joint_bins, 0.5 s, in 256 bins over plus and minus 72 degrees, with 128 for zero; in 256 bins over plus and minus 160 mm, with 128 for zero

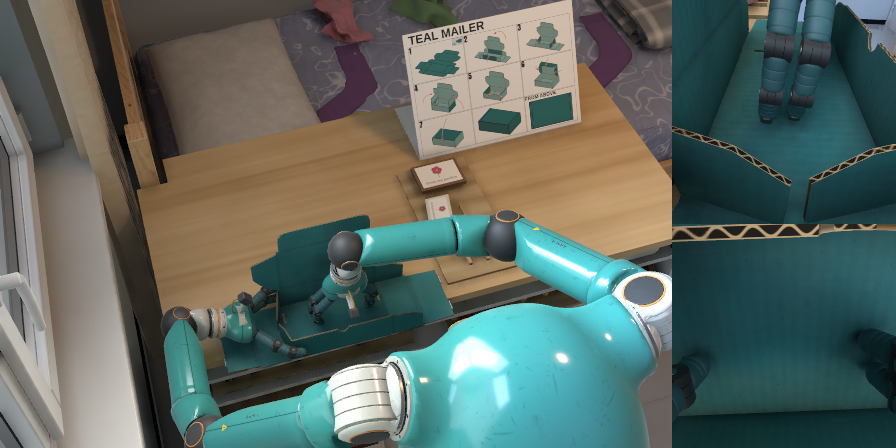R joints 90 2 -69 69 61 -89 -8, 434 168 820, 14 2 -99, -1 100 2, 93, tips 0 -55 146, 12 52 147, -12 59 147. L joints 28 53 -12 73 126 -87 -7, 433 276 831, -1 -95 -32, -100 1 0, 126, tips 0 81 139, 12 -78 143, -12 -66 148. Torso joints 455. Base. Camera -610 433 2374, 63 -15 -76, -28 -96 -3

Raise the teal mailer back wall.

128 128 128 129 128 128 128 206 128 128 128 128 128 128 128 128 128 127 128 128 129 128 129 128 239 128 124 130 128 138 133 128 138 126 128 128 128 128
